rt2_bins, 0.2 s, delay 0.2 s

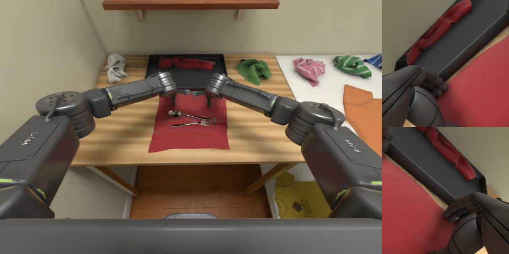R 641 -83 865, 1 0 -100, 100 -4 1, 60, tips 13 3 105, 18 76 106, 4 75 105, -10 76 102, -23 77 91. L 651 78 865, 1 -1 -100, -100 -1 -1, 60, tips 13 -3 105, 18 -75 105, 4 -75 105, -10 -76 102, -23 -77 90. Base. Head 0 57. Camera 125 0 1436, 54 0 -84, 0 -100 0

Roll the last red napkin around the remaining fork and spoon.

0 128 128 126 128 128 128 66 128 128 128 128 128 128 128 128 128 128 128 128 128 128 128 128 128 126 128 128 128 65 128 128 128 128 128 128 128 128 128 128 128 128 128 128 128 128 128 128 128 128
